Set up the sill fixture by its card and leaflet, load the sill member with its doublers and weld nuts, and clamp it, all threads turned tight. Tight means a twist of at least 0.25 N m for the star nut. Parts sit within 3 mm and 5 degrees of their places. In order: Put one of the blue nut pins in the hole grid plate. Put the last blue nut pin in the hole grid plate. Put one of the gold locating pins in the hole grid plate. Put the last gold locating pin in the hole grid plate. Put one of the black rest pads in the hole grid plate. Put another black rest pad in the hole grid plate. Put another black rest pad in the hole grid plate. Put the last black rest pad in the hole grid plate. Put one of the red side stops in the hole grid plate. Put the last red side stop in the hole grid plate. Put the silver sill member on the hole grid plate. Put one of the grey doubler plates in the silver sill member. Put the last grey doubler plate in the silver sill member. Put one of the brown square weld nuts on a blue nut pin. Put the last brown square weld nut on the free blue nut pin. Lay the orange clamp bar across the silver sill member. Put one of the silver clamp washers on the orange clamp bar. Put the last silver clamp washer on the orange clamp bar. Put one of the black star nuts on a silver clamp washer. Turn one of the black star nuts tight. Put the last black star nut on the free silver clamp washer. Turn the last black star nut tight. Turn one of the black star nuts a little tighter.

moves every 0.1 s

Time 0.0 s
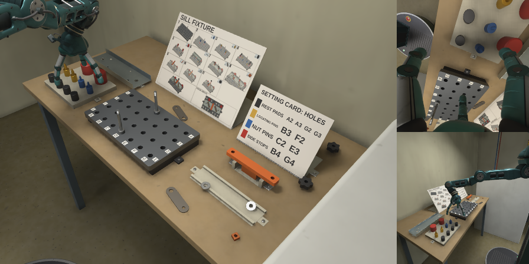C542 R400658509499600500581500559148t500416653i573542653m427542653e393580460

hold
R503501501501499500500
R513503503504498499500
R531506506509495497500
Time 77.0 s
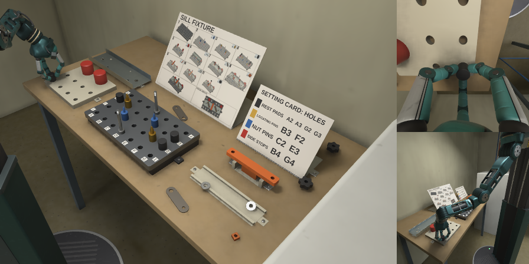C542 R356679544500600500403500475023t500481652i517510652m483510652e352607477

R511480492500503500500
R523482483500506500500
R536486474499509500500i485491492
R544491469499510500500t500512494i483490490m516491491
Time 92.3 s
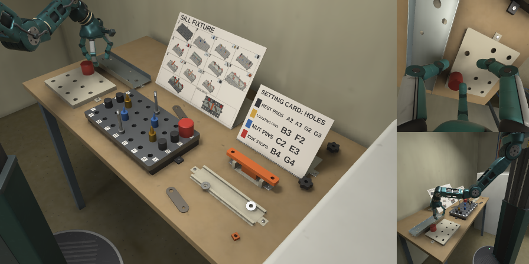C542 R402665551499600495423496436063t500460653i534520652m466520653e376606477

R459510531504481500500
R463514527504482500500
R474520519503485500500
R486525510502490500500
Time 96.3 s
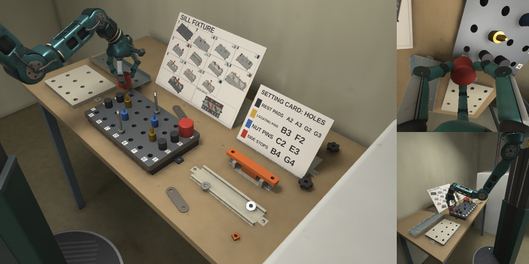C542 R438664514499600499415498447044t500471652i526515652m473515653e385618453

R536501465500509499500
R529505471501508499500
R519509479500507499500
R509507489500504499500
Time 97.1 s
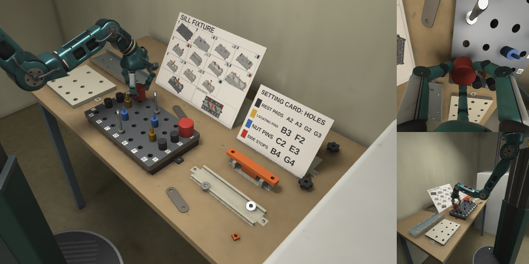C542 R451667501500600500409500458044t500471652i526515652m473515653e388619448

R500500501
hold
R500502501
R499504500
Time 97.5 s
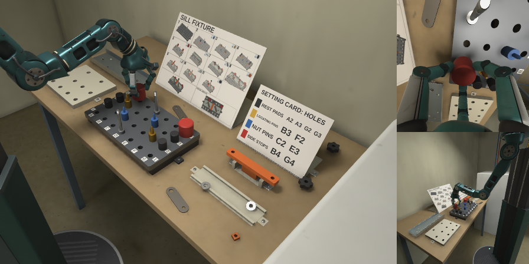C542 R451668501500600500409500458044t500471652i526515652m473515653e388619448

R499505500
R500505500i480489491m522486490
R500505500
R500504500
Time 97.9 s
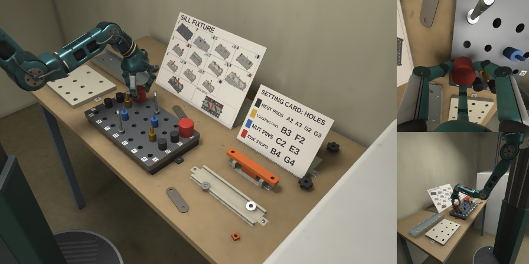C542 R451670501500600500409500458044t500471652i526515652m473515653e388619448

R499504500
R499505500
R500505500
R500504500i479489491m522486490
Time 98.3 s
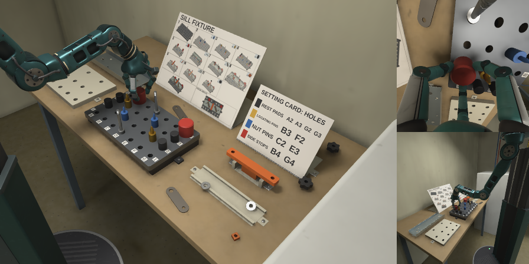C542 R451672501500600500409500459044t500471652i526515652m473515653e388619448

R500502500i479489491m522486490
Ri479489491m522486490
Ri479489491m522486490
Ri479489491m522486490
R499503500t500513495i484492493m517489493
R499502500t500504498i494497498m506496498
Rt500499500i501500500m499500500
Rt500499500m499501500
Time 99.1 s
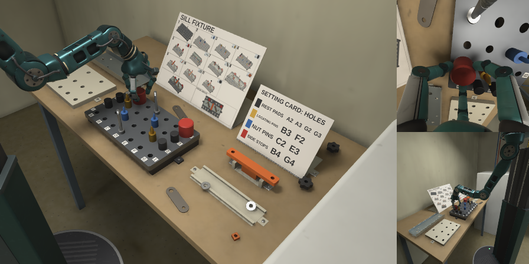C542 R451672501500600500409500459047t500469652i527516652m472516653e388619448

R500501500t500499500i501501500m499501500
R500500500t500498500i502501500m498501500
R499497500t500498500i502501500m498501500
R499486500t500491500i507504500m494504500
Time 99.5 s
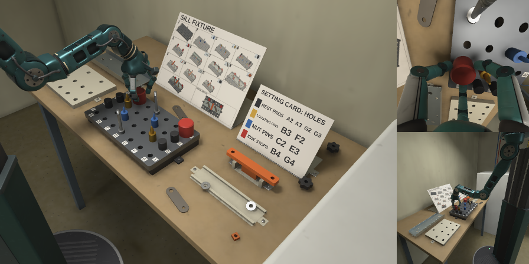C542 R451671501500600500409500459051t500467653i530517652m470517653e388619448

R496476501t500487500i511506500m490506500
R483474507499502501500t500483500i515509500m486508500
R467480513498503502500t500483500i516509500m484509500
R456491513498503502500t500482500i517510500m484509500
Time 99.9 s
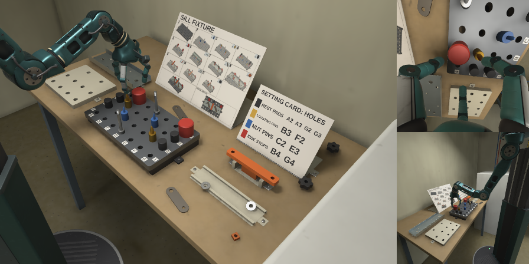C542 R444662504499600499408499460083t500450653i543525653m457525653e386619449

R451501511498503503500t500482500i517510500m484510499
R449508508498503503500t500483500i517510500m484509499
R450510507499502503500t500486500i516509500m483510500
R450511506500502503500t500484500i514508500m484509500
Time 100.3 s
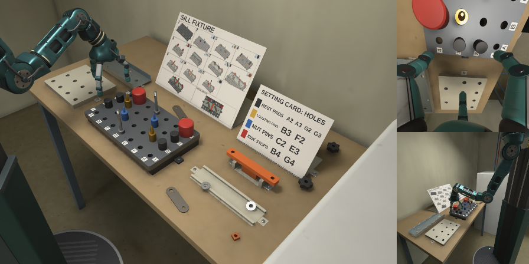C542 R421665508495600497407494464134t500427653i566538653m435538653e377622447

R451510506500503503500t500489500
R450510506500503503500t500493500
R450511506500502503500t500495499
R450511506500502503500t500498500
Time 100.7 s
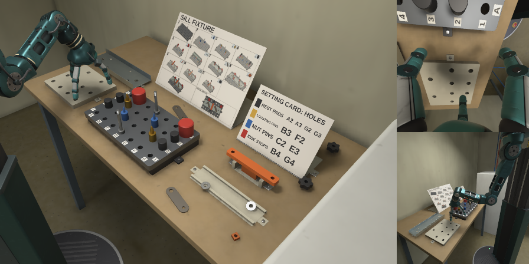C542 R400669510492600497406491468148t500416653i573542653m427542653e370623445

R452510506500502502500t500499500
R460508505500502502500
R471506503
R484504502500501502500
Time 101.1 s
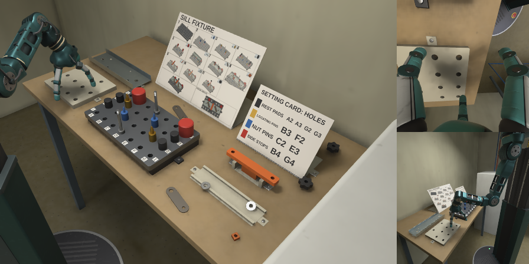C542 R384672512490599497405490470148t500415653i573542653m427542653e366624444

hold
hold
hold
B502500497
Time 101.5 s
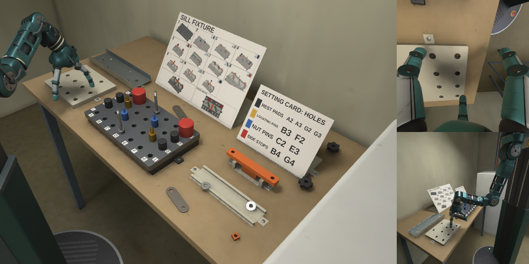C542 R384672512489599497405488471148t500415653i573542653m427542653e366624444

B508500488
B517500474
B527499459
R501502503499500500500 B535498446
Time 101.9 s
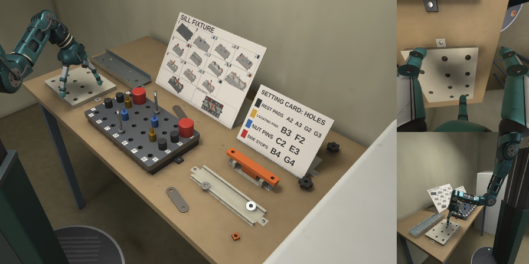C542 R392672518489599499403489479148t500415653i573542653m427542653e368624450

R502502503 B542498436
B547497430
R501501500 B550497424
B551496422
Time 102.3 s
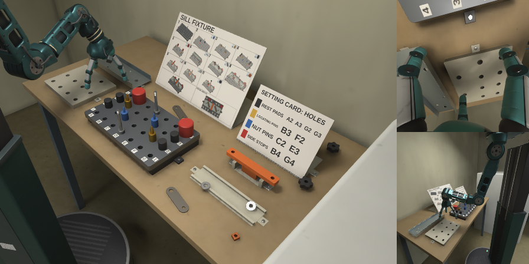C542 R416672530488599500401488499148t500415653i573542653m427542653e377624468

B552496423
B550496427
B545497433
B539497441
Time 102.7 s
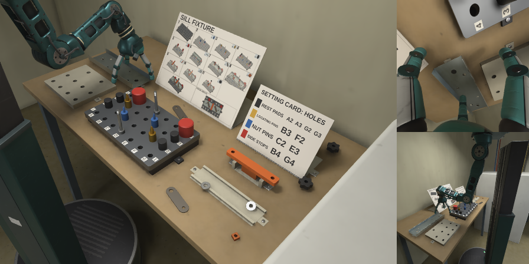C542 R442672537489599503403488520148t500415653i573542653m427542653e391624484

B533498452
B525499465
B515499479
hold
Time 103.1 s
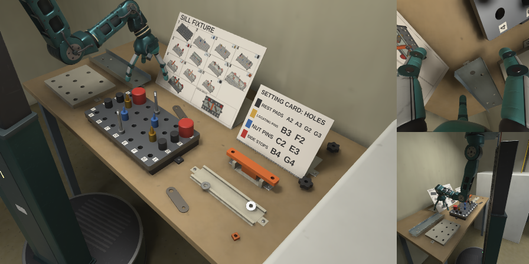C542 R454672538489599504405488529148t500415653i573542653m427542653e400624492

R498499499
hold
hold
R500501501
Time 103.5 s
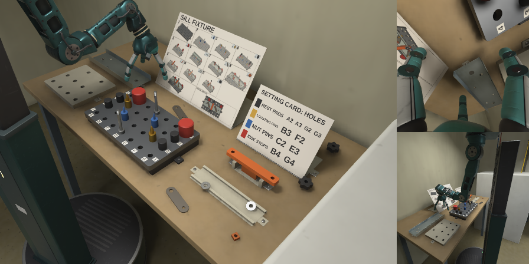C542 R453672538489599504405488529148t500415653i573542653m427542653e400624492

hold
hold
hold
hold
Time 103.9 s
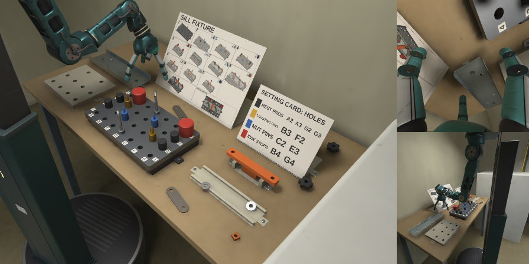C542 R453672538489599504405488529148t500415653i573542653m427542653e400624492

R489499507500500499500
R479499517500499498500
R472501529499499497500
R469503536499499497500
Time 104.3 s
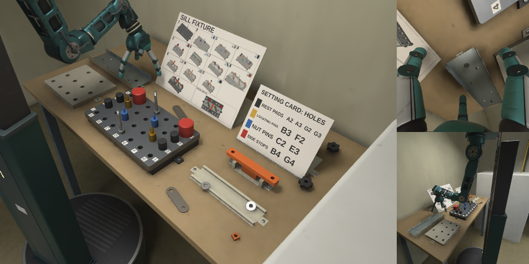C542 R444672546492600503404492528148t500415653i573542653m427542653e398624493

R468503541499499497500
R468504541499500497500
R469506541499500497500
R470507540499499497500
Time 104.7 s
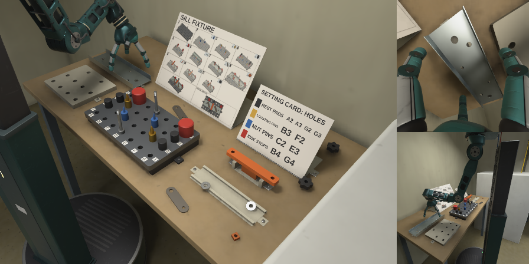C542 R431674563497600501404497528148t500415653i573542653m427542653e396621503

R476510531499499497500
R483512522
R492509511500500499500
hold
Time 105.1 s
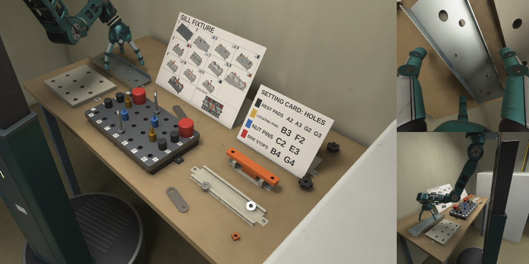C542 R425678571500600500404500527148t500415653i573542653m427542653e394618512

hold
hold
R500505500
R500511500
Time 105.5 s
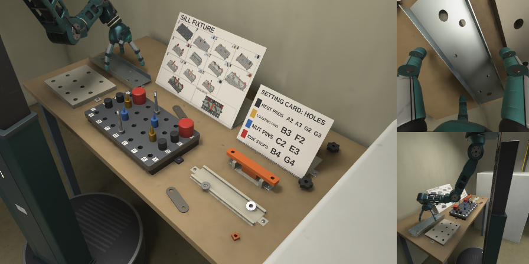C542 R425679571500600500404500527148t500415653i573542653m427542653e394618512

R500516500
R501518500
R501516500
R500513500
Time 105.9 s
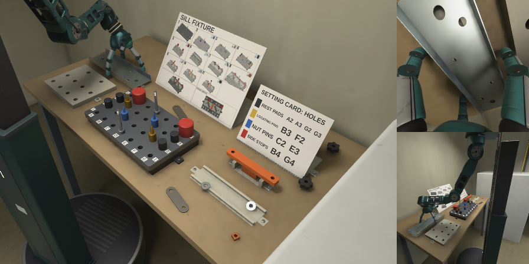C542 R425685571500600500404500527148t500415653i573542653m427542653e394618512

R500508500
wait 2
Rt500503500i498499500m502499500
Rt500509500i493496500m507496500
Rt500512500i490494500m510494500
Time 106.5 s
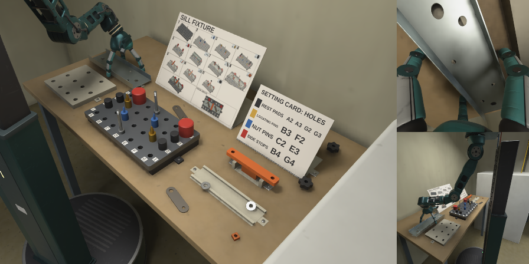C542 R425687571500600500404500527146t500419653i570540653m430541653e394618513

Rt500510499i491495499m509495499
Rt500508499i492495499m509495499
Rt500506500i502501500m509495500
Rt500506500m499501500
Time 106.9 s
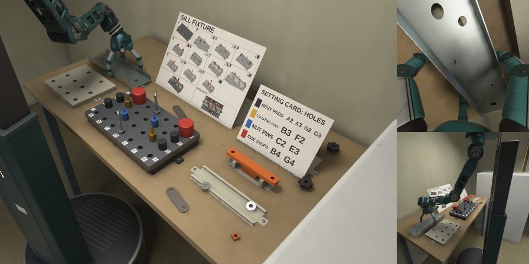C542 R425687571500600500404500527127t500429652i564537652m439535652e394618512

Rt500507501i502501501
Rt500508500
Rt500508500
Rt500501500m501499500
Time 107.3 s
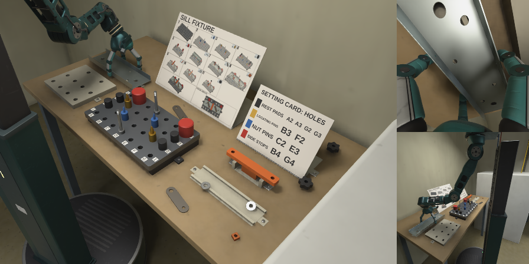C542 R425687571500600500404500527126t500436652i567539652m438536652e394618513

Rt500505501i484491503m515491502
Rt500516501i469482503m530483500
Rt500526499i459476500m538478497
Ri459476500m532481497
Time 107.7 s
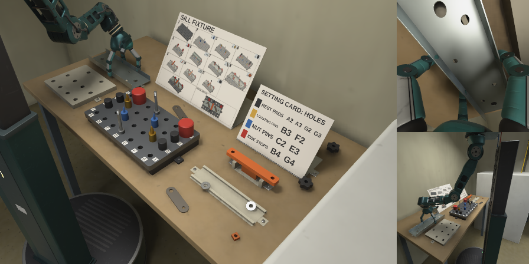C542 R425687571500600500404500527114t500441653i566538653m448530654e394618513

Rt500522498i455474498m529484496
Rt500518498i457474499m526486496
Ri457474499m526487496
Ri456474499m526488496
R499499500i456473499m526489496
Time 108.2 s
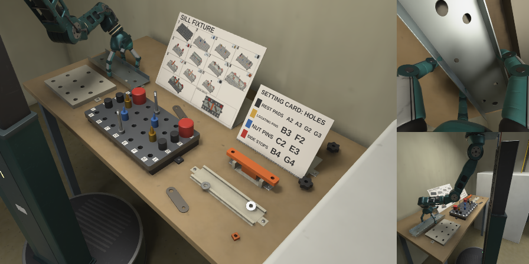C542 R425687571500600500404500527109t500446653i568539652m452528654e394618512

R499492500t501516498i456473499m526489496
R500484499t501516498i456473499m526490496
R503476496500499501500t501516498i456472500m525492496
R506474491500499501500t500516498i455474500m525486495
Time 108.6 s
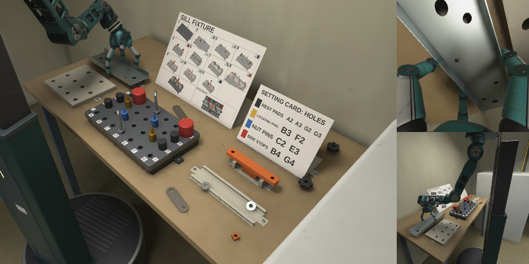C542 R425683571500600500404500527107t500447653i569540652m455526654e394618511

R512470481499499501500
R518470471499498501500
R522471462499498501500
R524473456
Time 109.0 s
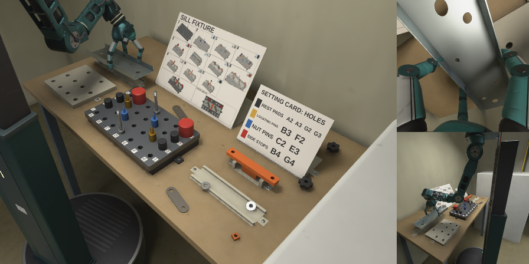C542 R431672562500600499403500525106t500448653i569540651m456525654e395622502

R525473454498499501500
R525474454
R523476453499499500500
R522477452499500500500
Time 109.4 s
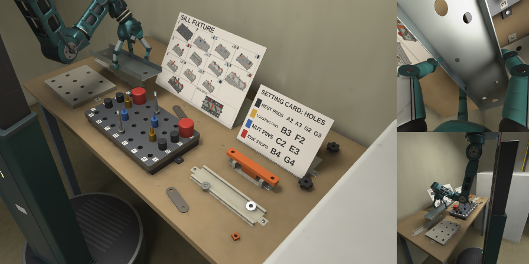C542 R443660540500600498403500523106t500448653i570540651m456525654e395624491

R521479450498500500500
R520480450
R519484448499501501500
R519487447500502501500
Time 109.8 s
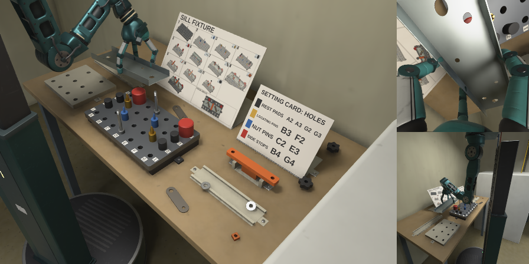C542 R451652519500600497403500523105t500448653i570540651m456525654e393626483

R518491446501502501500
R516494444501503500500
R515496444501503500500
R515498444501503500500
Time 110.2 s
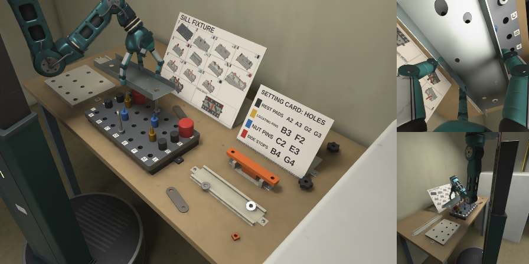C542 R458650496499600499403500526105t500448653i570540651m456525654e389626478

R515500445501503499500
R514504447
R511513456500501499500
R508521468500500499500
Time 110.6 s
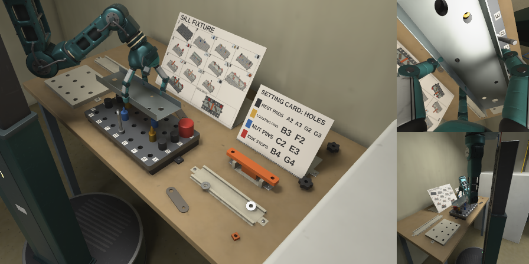C542 R463652476501600501404501529105t500448653i570540651m457525654e388626476

R502524483500498500500
R498521495499497501500
R497512501
R499504502
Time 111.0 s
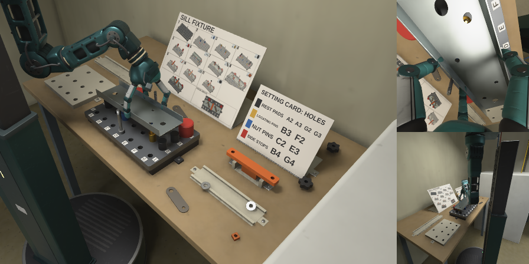C542 R464661470501600501403501526105t500448653i570540651m457525654e384626476

hold
hold
R501499501503500502500
R502501501506501503500
